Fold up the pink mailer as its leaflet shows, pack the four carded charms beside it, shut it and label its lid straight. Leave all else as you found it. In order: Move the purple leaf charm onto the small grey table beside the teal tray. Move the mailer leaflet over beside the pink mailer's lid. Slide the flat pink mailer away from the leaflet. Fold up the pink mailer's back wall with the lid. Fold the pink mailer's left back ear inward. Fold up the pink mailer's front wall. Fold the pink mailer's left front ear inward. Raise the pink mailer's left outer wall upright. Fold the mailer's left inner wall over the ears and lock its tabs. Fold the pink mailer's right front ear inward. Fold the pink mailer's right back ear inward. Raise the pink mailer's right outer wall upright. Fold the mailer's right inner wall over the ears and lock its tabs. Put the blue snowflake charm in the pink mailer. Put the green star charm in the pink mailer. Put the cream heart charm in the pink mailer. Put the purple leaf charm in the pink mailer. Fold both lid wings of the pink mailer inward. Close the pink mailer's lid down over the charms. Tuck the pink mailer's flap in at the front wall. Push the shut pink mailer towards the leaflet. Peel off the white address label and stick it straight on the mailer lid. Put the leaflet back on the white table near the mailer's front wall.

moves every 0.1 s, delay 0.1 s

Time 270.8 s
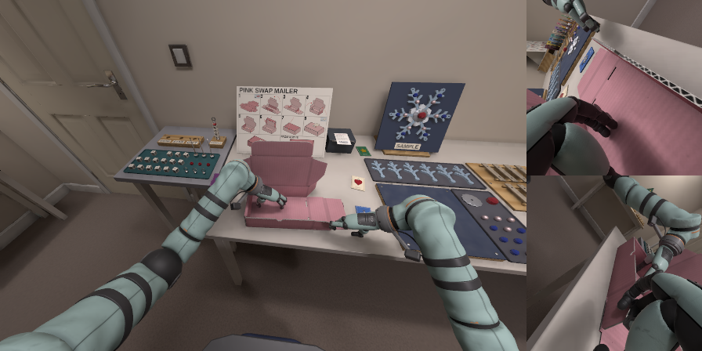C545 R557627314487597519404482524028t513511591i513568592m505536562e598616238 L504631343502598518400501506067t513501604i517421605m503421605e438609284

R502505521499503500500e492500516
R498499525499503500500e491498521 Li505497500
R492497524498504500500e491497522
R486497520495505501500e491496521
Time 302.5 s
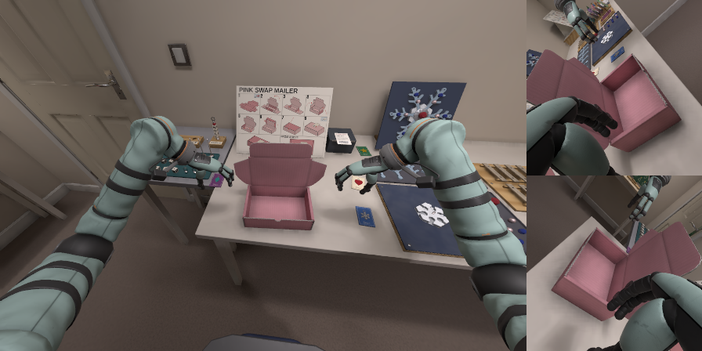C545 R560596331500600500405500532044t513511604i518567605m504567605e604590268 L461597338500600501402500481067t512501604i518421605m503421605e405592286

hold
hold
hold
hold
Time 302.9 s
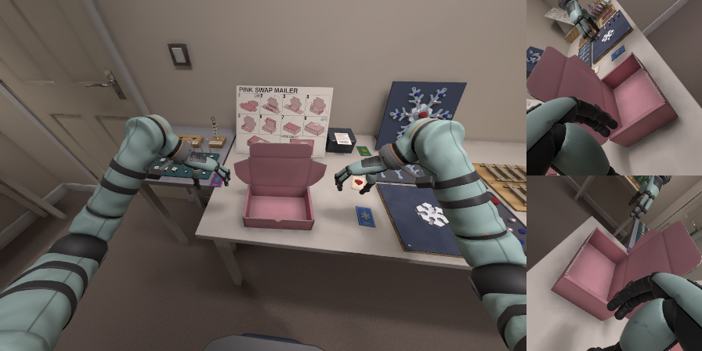C545 R560597331500600500405500532044t513511604i518567605m504567605e604590268 L460596338500600500402500480067t512501604i518421605m503421605e402591285

R500499498
R501499497
hold
hold
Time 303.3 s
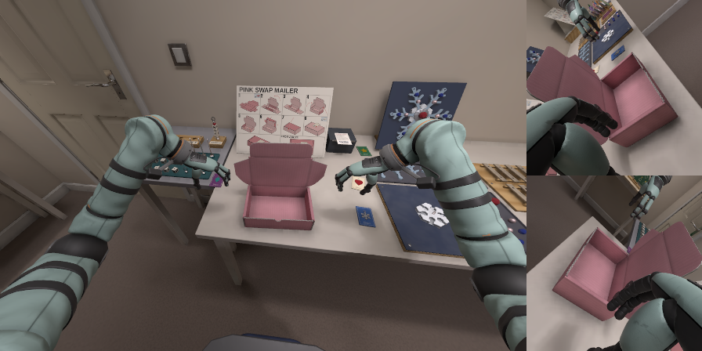C545 R560597331500600500405500532044t513511604i518567605m504567605e604590268 L460596338500600500402500480067t512501604i518421605m503421605e403591285

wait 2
Rt500496501i499506501m500492497
Rt500488501i497513501m500479485
Rt500482500i495518500m501472469
Rt500483499i496516498m501478465
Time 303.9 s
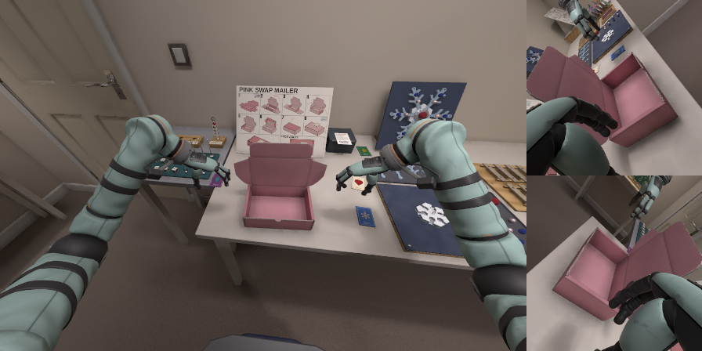C545 R560597331500600500405500532048t513504605i516576606m504553597e604590268 L460597338500600500402500480067t512501604i518421605m503421605e403591285

Rt500489498m501489472
hold
Rm500499494
hold
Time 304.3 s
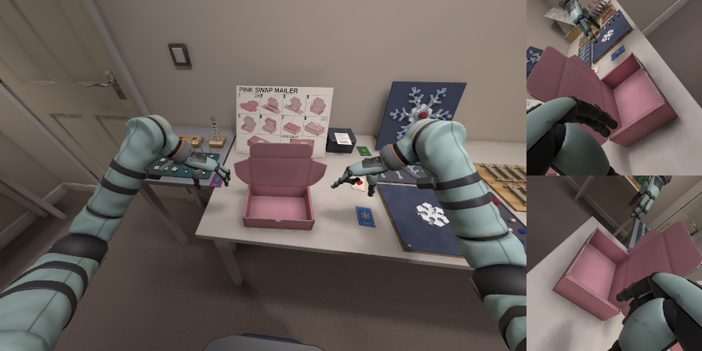C545 R560597331500600500405500532059t513490603i513589604m505536564e604590268 L460597338500600500402500480067t512501604i518421605m503421605e403591285

R508502499500499500500t500508500i499496501
R525509500500497500500t500509499i499491499e503503495
R538514501500495500500t500509498i499489496e505504493
R542517501500494500500t500507494i500494496e505501493
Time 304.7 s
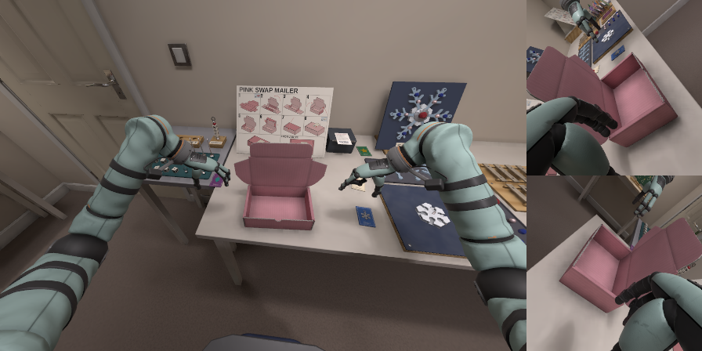C545 R568600331500600500404500529049t513497603i512582605m505536563e605590266 L461597338500600500402500480067t512501604i518421605m503421605e403591285

R538522501500495500500t500505496i500496497e503503494
R529530501500496500500t500508500i500493501m500500498e497509495
R518537500t500500499i500499498m500500499e491516496
R507541499500499499500t500505499i500495500e486520495
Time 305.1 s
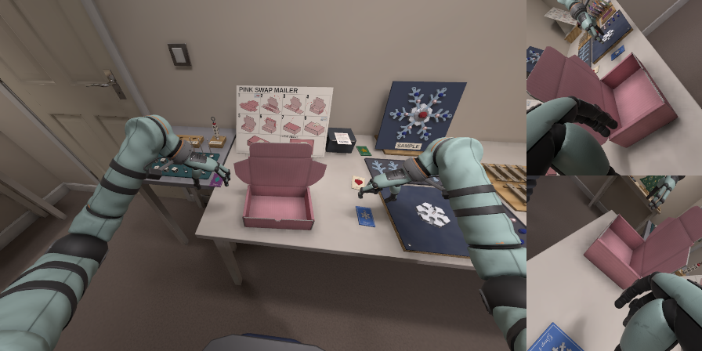C545 R582612332499600500402499522038t513505600i512574602m505536562e606593263 L460596338500600500402500480067t512501604i518421605m503421605e402591285

R501535499t500511497i501490499m500500498
R499517499t501516497i502484499m501500497
Rt501511498i501489499
Rt501505499i501496499m500500497
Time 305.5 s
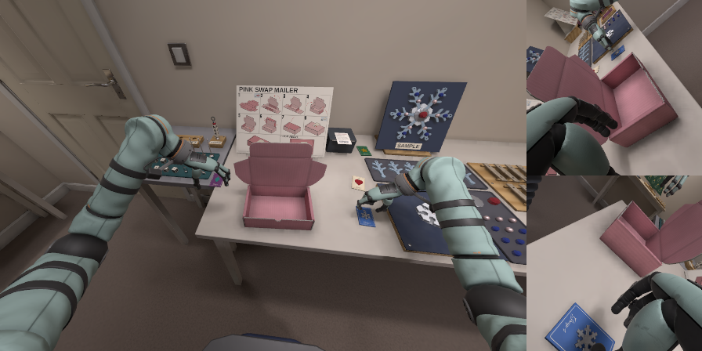C545 R583624332500600500402500521021t513516598i514562600m505536560e602599260 L460596337500600500402500480067t512501604i518421605m503421605e402591285

Rt500489498i499511496m500500503
Rt499487498i499513495
Rt498486501i499513499
R500497500
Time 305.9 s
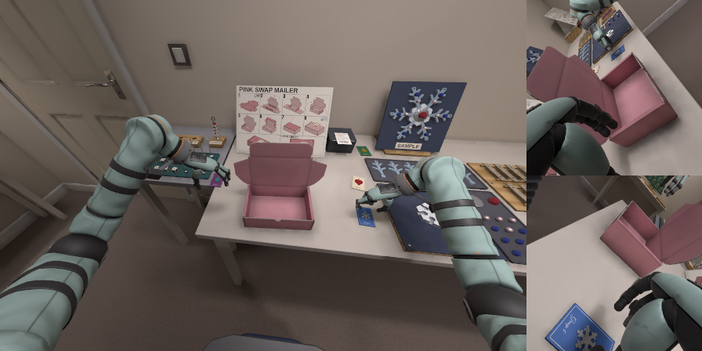C545 R583624332500600500402500522031t513509596i513570596m505536562e602599260 L460596338500600500402500480067t512501604i518421605m503421605e402591285

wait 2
Rt501499499
hold
R500499499t501500500
R500507498
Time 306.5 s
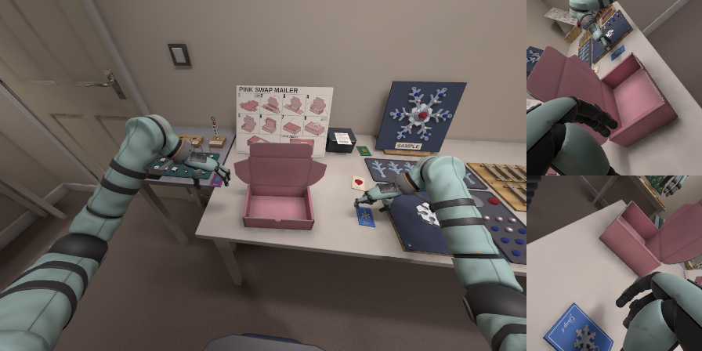C545 R583623332500600500402500522040t512503597i513575598m505536562e602599261 L460596338500600500402500480067t512501604i518421605m503421605e402591285

R501516497
R501518497
R501516497
R500513498
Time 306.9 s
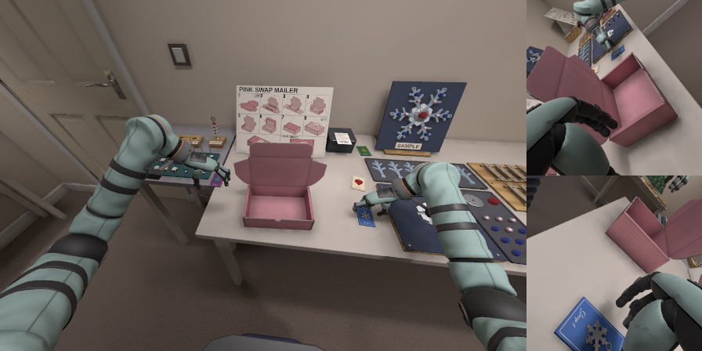C545 R584630332500600500402500522040t513503598i513575598m505536562e600602259 L460596338500600500402500480067t512501604i518421605m503421605e402591285

R500509499
R500504499
hold
hold
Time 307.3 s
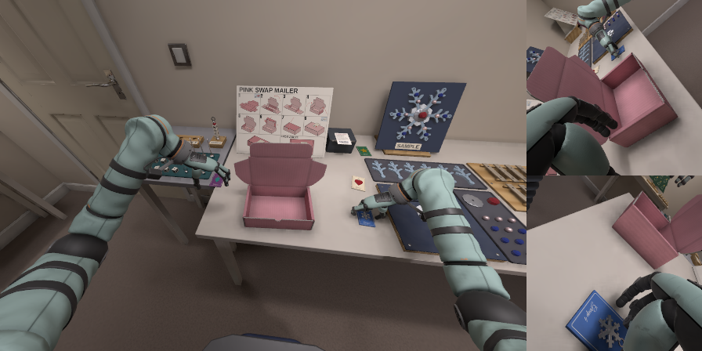C545 R584633332500600500402500522040t513503597i513575598m505536562e600603259 L461596338500600500402500480067t512501604i518421605m503421605e403591285

R500503499t500502498i500498498
R500504499t500505494i500495494
R500505499
R500504499t500505495i500495495
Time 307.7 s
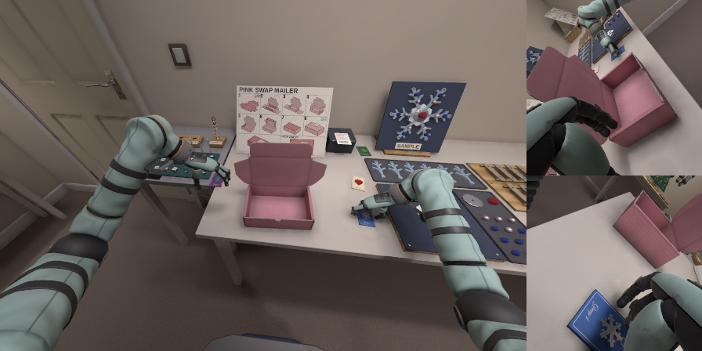C545 R584634332500600500402500522035t512506594i513572594m505536562e600603259 L461597338500600500402500480067t512501604i518421605m503421605e403591285

R499502499t500505498i500495498
R499502499t501505499i501495499
Ri501495500
R499502499t500501500i500498500
